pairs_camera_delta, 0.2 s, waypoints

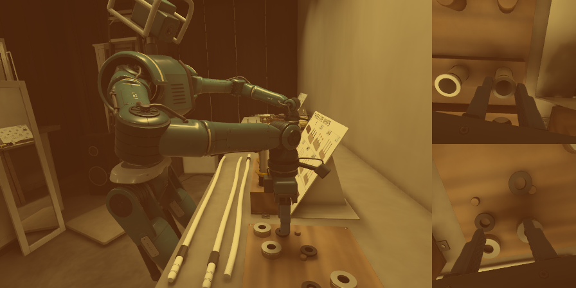R 163 183 601, 7 97 24, -15 24 -96, 54. L 359 24 1181, 7 97 22, -35 23 -91, 33. Base. Camera 388, -7 -97 -23

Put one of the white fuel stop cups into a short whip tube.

R: position x=+0 y=+0 z=+0 | L: position x=+0 y=-1 z=+0 grip=-33
